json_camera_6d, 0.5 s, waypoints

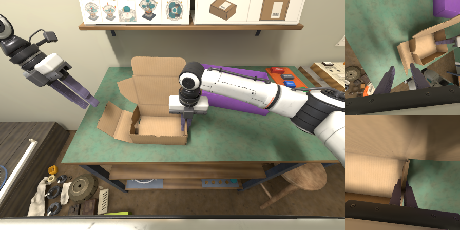R 54 53 576, 0 62 78, 100 3 -3, 8. L -295 -40 478, 41 59 69, 89 -10 -44, 50. Base. Head 0 52. Camera 515, 0 -62 -78
{"right": {"position": [0.054, 0.053, 0.576], "rotation": [0.043, -0.783, 0.620, 0.999, 0.033, -0.028], "gripper": 0.008}, "left": {"position": [-0.295, -0.040, 0.478], "rotation": [0.196, -0.799, 0.569, 0.892, -0.096, -0.443], "gripper": 0.050}, "base": [0.000, 0.000, 0.000], "head": [-0.001, 0.902]}

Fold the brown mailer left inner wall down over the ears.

{"right": {"position": [0.054, 0.053, 0.575], "rotation": [0.043, -0.784, 0.620, 0.999, 0.034, -0.026], "gripper": 0.005}, "left": {"position": [-0.316, -0.031, 0.490], "rotation": [0.033, -0.782, 0.622, 0.898, -0.250, -0.363], "gripper": 0.050}, "base": [0.000, 0.000, 0.000], "head": [-0.001, 0.901]}
